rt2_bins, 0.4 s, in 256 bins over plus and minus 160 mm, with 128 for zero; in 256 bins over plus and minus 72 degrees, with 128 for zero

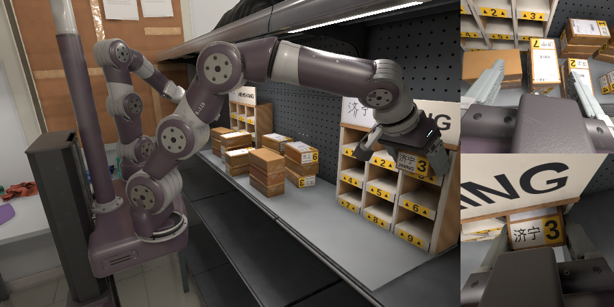R 559 -491 212, 65 -2 -76, -3 -100 0, 73. L 415 288 229, 81 -14 -56, -17 -99 -1, 94. Base. Camera -12 -789 423, 40 86 -31, 90 -44 -6

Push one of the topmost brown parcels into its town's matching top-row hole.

0 128 128 128 128 128 128 8 128 128 128 128 128 128 0 128 128 128
